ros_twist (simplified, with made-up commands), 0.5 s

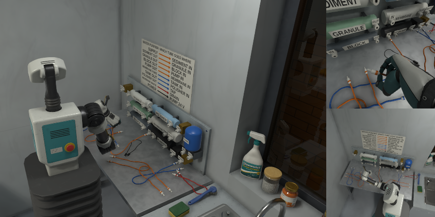R 472 -464 941, 51 -16 -85, -63 -74 -24, 0, tips 18 36 106, 20 53 108, 7 45 63, -10 43 56, -22 42 51. Base. Camera -1266 177 1970, 77 -46 -44, -49 -87 5

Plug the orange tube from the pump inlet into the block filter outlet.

twist: {linear: {x: -0.108, y: -0.168, z: -0.092}, angular: {x: 0.07, y: 0.10, z: -1.14}}
gripper: {position: 0.000}
thumb: {thumb_x: 0.000, thumb_y: 0.000, thumb_z: 0.000}
index: {index_x: 0.001, index_y: -0.002, index_z: -0.001}
middle: {middle_x: 0.000, middle_y: 0.000, middle_z: 0.000}
ring: {ring_x: 0.000, ring_y: 0.000, ring_z: 0.000}
little: {little_x: 0.000, little_y: 0.000, little_z: 0.000}
cmd_vel: {linear: {x: 0.000, y: 0.000}, angular: {z: 0.000}}
